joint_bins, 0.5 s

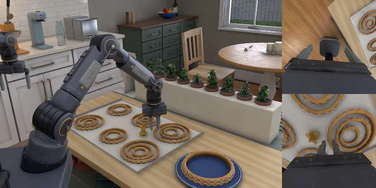R joints 31 39 -32 81 11 48 -65, 361 -595 51, 0 0 -100, 8 -100 0, 22. L joints -34 28 -6 88 -15 74 34, 443 49 276, 0 0 -100, 0 -100 0, 110. Torso joints 505. Base. Camera -877 -462 728, 93 -5 -37, -8 -100 -4

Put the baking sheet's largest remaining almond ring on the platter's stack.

132 134 131 128 130 122 126 51 128 128 128 128 128 128 128 255 128 128 128 128
